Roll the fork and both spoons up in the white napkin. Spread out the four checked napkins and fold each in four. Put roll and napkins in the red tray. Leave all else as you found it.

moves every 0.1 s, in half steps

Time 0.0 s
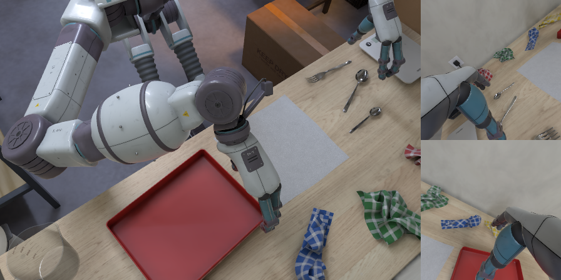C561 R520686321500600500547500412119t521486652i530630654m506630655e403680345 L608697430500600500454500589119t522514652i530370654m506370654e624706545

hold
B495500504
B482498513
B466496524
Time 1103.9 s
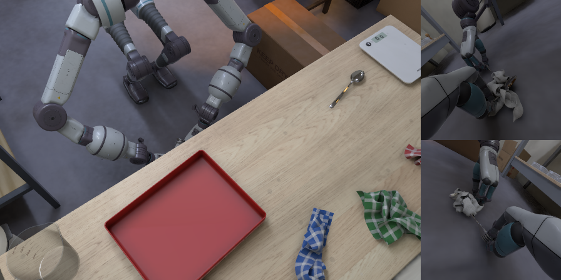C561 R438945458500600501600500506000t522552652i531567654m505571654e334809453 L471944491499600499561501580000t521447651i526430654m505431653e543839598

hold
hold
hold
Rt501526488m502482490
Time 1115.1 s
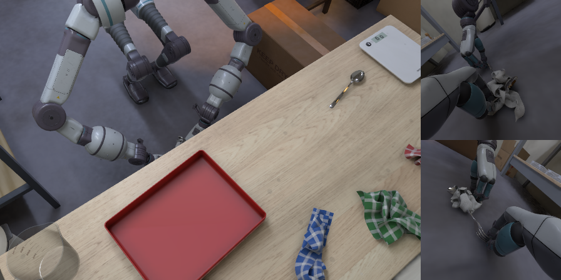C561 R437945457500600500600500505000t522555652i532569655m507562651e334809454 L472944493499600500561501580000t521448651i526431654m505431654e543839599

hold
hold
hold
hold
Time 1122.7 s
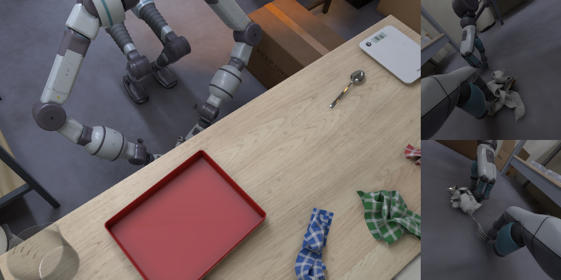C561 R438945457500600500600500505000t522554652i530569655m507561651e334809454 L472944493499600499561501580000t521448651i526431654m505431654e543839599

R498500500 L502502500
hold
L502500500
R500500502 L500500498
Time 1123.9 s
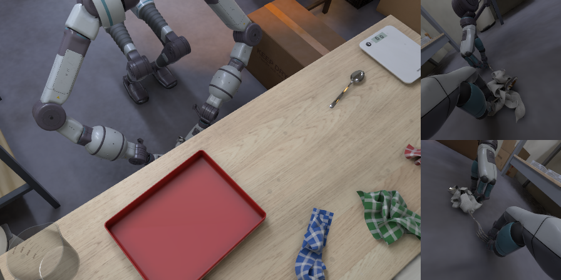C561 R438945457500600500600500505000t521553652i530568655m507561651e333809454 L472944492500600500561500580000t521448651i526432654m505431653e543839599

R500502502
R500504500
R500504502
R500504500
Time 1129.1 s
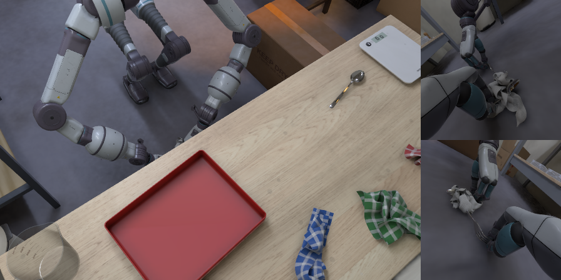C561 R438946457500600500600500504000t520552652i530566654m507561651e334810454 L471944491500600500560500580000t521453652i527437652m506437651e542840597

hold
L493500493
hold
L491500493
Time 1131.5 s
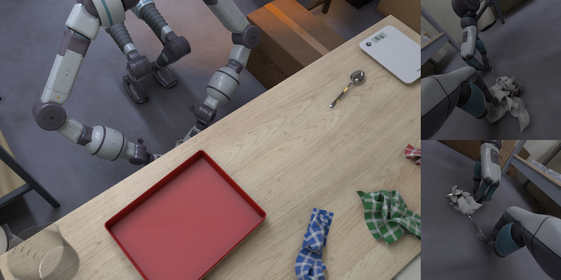C561 R437946457500600500600500504000t519552652i525567654m507561651e333810454 L469943489501600501560499580000t517450652i526440652m506440651e541840596

hold
Lt508468486
hold
hold
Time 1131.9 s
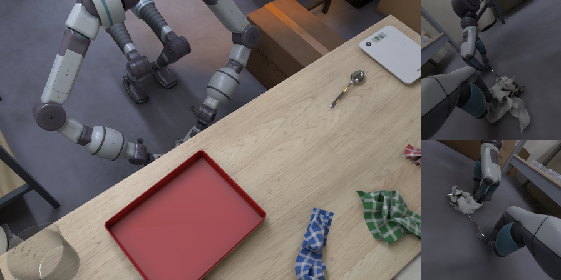C561 R437946457500600500600500504000t519552652i525567654m507561651e333810454 L469943489501600500560499580000t518451652i526440652m506440651e541840596

hold
hold
Lt507470487i502515493m500504498
Lt507475490i503512495m500503499
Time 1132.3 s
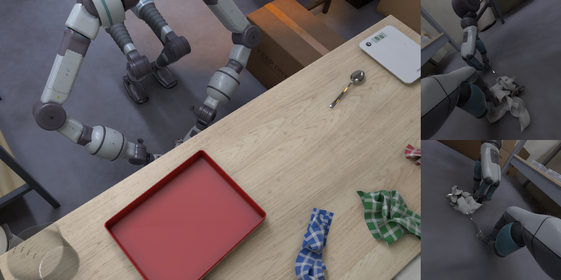C561 R437946457500600500600500504000t519552652i525567654m507562651e333810454 L469943489501600500560499580000t518450652i530440652m506440651e541840596

Lt505480492i499509496m500502499
Lt504485495i496503499m500501500
Lt504490497i498502500m500500501
Lt504494498i500501500m500499501
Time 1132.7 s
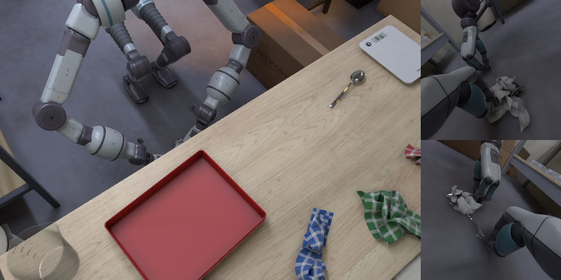C561 R437946457500600500600500504000t519552652i525567654m507561651e333810454 L469943489501600500560499580000t518450652i530440653m506438653e541840596

Lt504496499i499500500m500498501
Lm500499501
Lt504495499
hold
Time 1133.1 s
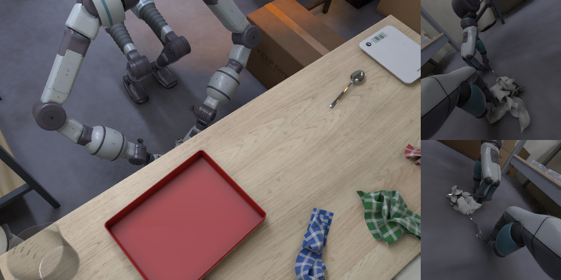C561 R437946457500600500600500504000t519552652i525567654m507562651e333810454 L469943489501600500560499580000t518451653i529439653m506437653e541840596

hold
hold
Li500501500
hold
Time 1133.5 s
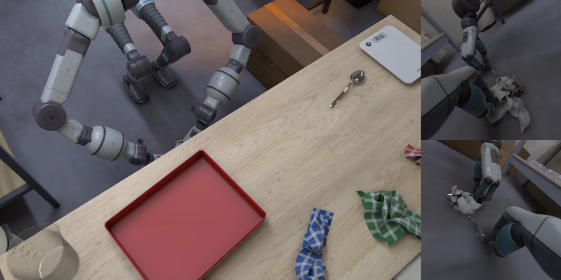C561 R437946457500600500600500504000t519552652i525567654m507562651e333810454 L469943489501600500560499580000t518450653i529439654m506437653e541840596

hold
Rt505529486i504478490
hold
hold
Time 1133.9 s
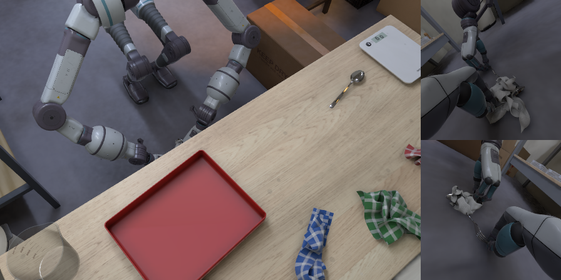C561 R437946457500600500600500504000t519552652i525567654m507562651e333810454 L469943489501600500560499580000t518450653i529439654m506437654e541840596

hold
hold
hold
hold
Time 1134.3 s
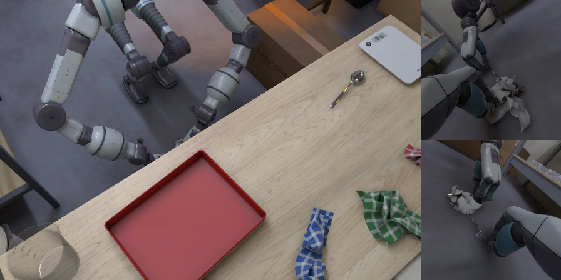C561 R437946457500600500600500504000t519552652i525567654m507562651e333810454 L469943489501600500560499580000t518451653i529439654m506437654e541840596

hold
hold
hold
hold
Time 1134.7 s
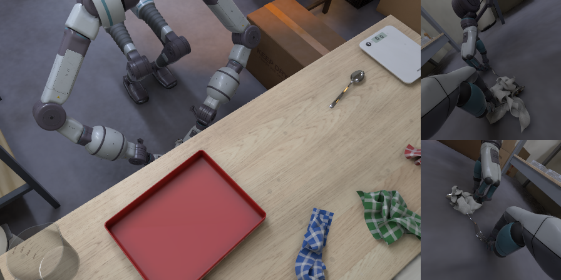C561 R437946457500600500600500504000t519552652i525567654m507562651e333810454 L469943489501600500560499580000t518451653i529439654m506437654e541840596

hold
hold
hold
hold
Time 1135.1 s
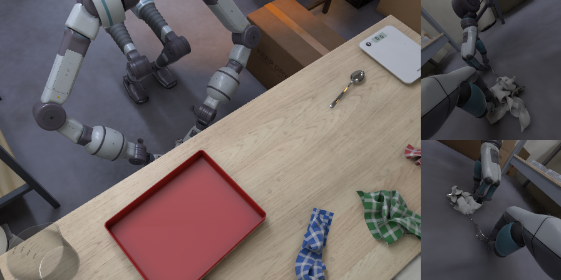C561 R437946457500600500600500504000t519552652i525567654m507562651e333810454 L469943489501600500560499580000t518451653i529439654m506437654e541840596

hold
hold
hold
hold
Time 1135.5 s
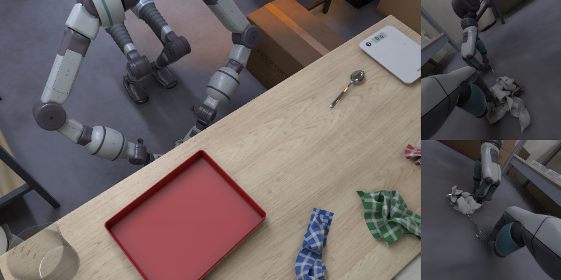C561 R437946457500600500600500504000t519552652i525567654m507562651e333810454 L469943489501600500560499580000t518451653i529438654m506437654e541840596

hold
Li500502499
hold
hold
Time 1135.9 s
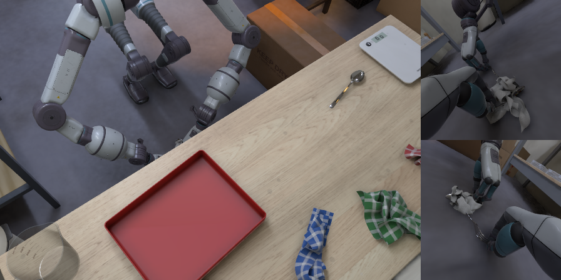C561 R437946457500600500600500504000t519552652i525567654m507562651e333810454 L469943489501600500560499580000t518451653i530438654m506437654e541840596

hold
hold
hold
hold
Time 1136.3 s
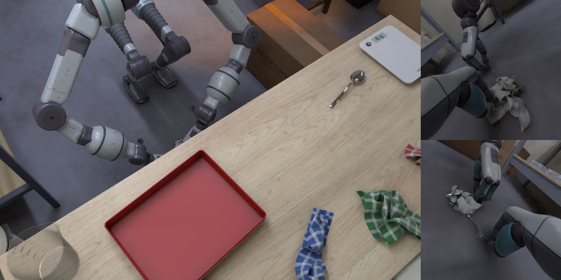C561 R437946457500600500600500504000t519552652i525567654m507562651e333810454 L469943489501600500560499580000t519451653i530438654m506437654e541840596

hold
hold
hold
hold
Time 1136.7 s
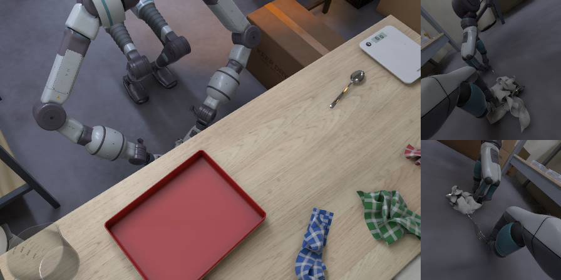C561 R437946457500600500600500504000t519552652i525567654m507562651e333810454 L469943489501600500560499580000t519450653i530438654m506437654e541840596

hold
hold
hold
Rt504528487
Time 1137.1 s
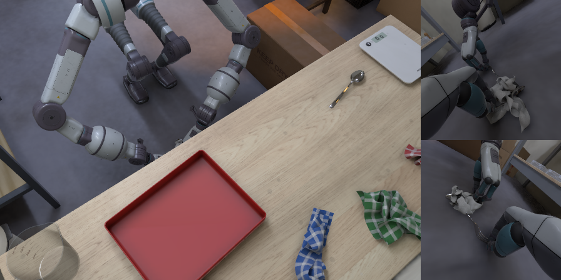C561 R437946457500600500600500504000t519552652i525567654m507562651e333810454 L469943489501600500560499580000t519450653i530438654m506437654e541840596

hold
hold
hold
hold
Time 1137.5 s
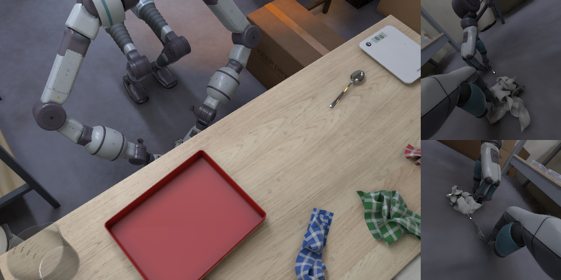C561 R437946457500600500600500504000t519552652i525567654m507562651e333810454 L469943489501600500560499580000t519450653i530438654m506437654e541840596

hold
hold
hold
hold
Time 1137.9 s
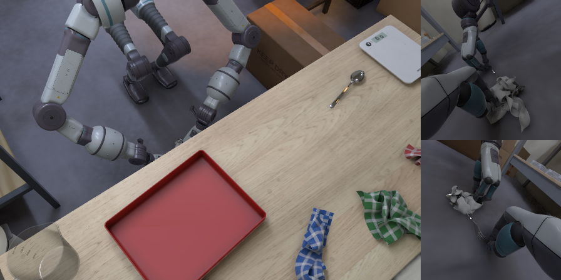C561 R437946457500600500600500504000t519552652i525567654m507562651e333810454 L469943489501600500560499580000t519451653i530438654m506437654e541840596

hold
hold
hold
hold
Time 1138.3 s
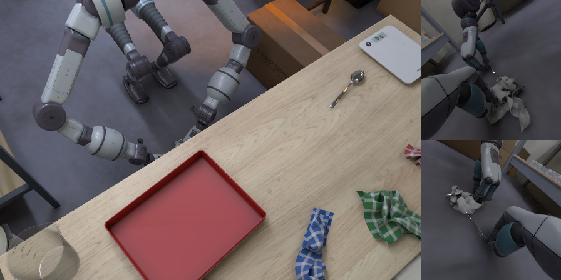C561 R437946457500600500600500504000t519552652i525567654m507562651e333810454 L469943489501600500560499580000t519451653i530438654m506437654e541840596

hold
hold
hold
hold
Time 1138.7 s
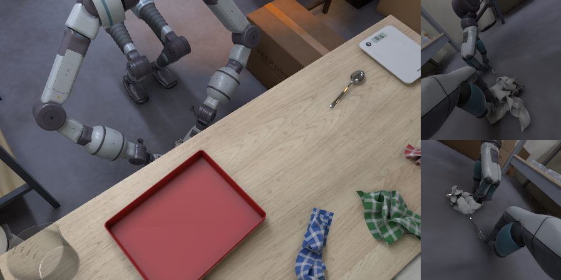C561 R437946457500600500600500504000t519552652i525567654m507562651e333810454 L469943489501600500560499580000t519451653i530438654m506437654e541840596

hold
hold
hold
hold
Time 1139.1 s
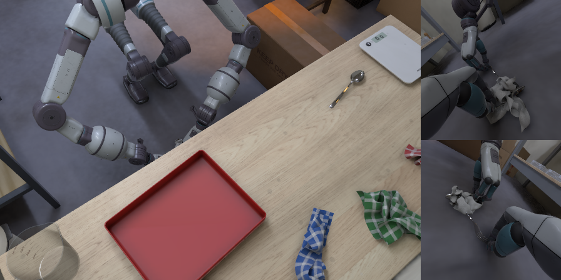C561 R437946457500600500600500504000t519552652i525567654m507562651e333810454 L469943489501600500560499580000t519451653i530438654m506437654e541840596

Ri504477489
hold
hold
hold
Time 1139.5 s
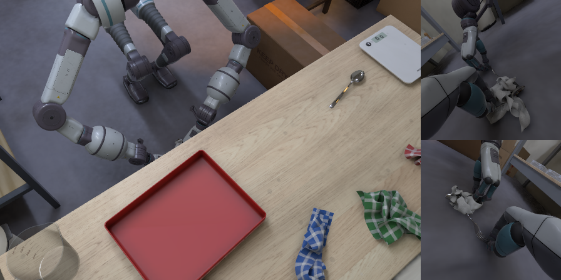C561 R437946457500600500600500504000t519552652i526567654m507562651e333810454 L469943489501600500560499580000t519451653i530438654m506437654e541840596

hold
L500504502t503495499i500501499m500499500
Lt503502500i500495501m500493501
L502502504500502502500t502510500i500483502m500486501
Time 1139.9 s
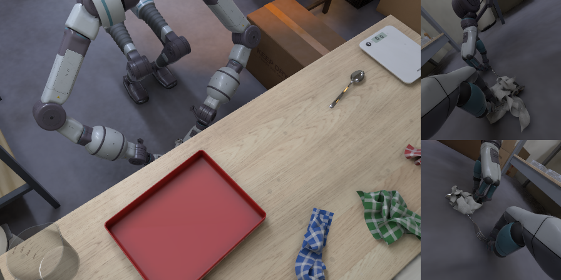C561 R437946457500600500600500504000t520552652i526567654m507562651e333810454 L469943489501600500560499580000t520451653i530434655m506433654e541840596

L501500506t502513501m500486501
L503500506500502500500t501512500i500490499m500490500
L504498504500502500500t500507500i500497499m500496500
L504498502500502502500t500502500
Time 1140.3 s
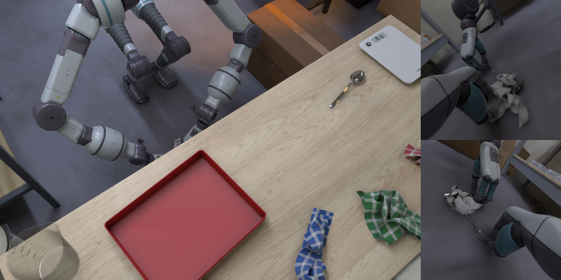C561 R438946457500600500600500504000t520552652i526567654m507562651e333810454 L470943490500600500561500579022t521464653i530421655m506421654e542839596

L502498502
hold
Lt500499500
hold
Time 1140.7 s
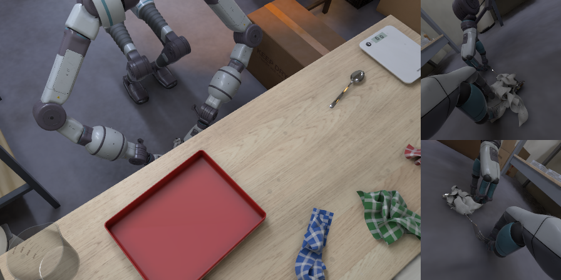C561 R438946457500600500600500505000t520552652i526567654m507562651e333810454 L470943490499600500562500579022t521464653i530421655m506421655e543839596

hold
hold
L500506500
L500514500
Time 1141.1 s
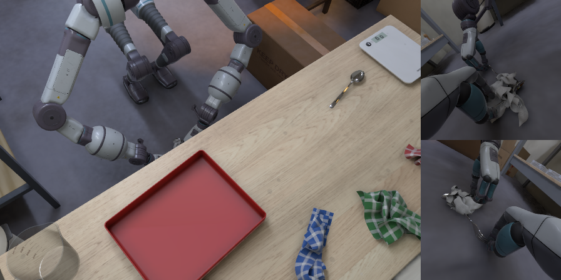C561 R438946457500600500600500505000t520552652i526567654m507562651e333810454 L470943490499600500562500579022t521463653i530421655m506421655e543839596

L500518500
L502516500
L502510502
L502510502
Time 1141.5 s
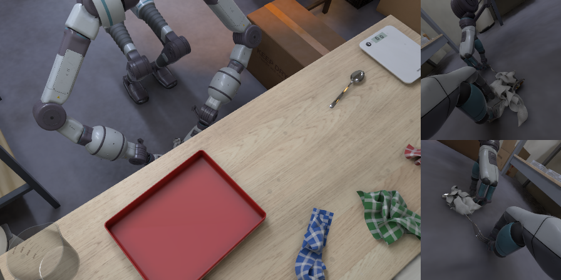C561 R438946457500600500600500505000t520552652i526567654m507562651e334810454 L470945490499600500562501579021t521463653i530422655m506421654e542839595

Li500499500
hold
Li500498500
Lm500499500
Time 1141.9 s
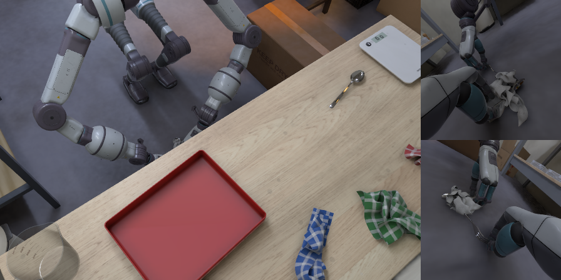C561 R438946457500600500600500505000t519552652i526567654m507562651e334810454 L470945490499600500562501579021t521463653i530421654m506421654e542839595

hold
Lm500500501
Lt500496500i500503500m500504500
hold
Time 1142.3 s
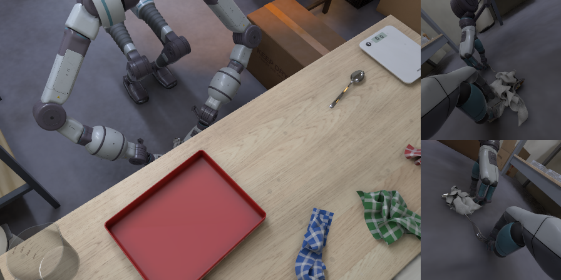C561 R438946457500600500600500505000t519552652i526567654m507562651e334810454 L470945490499600500562500579020t521463653i530422654m506423654e542839595

Lt500495500i500503500m500505500
Lt500501500i500504501m500504501
Lt500501500m500504501
Li500505500m500505500
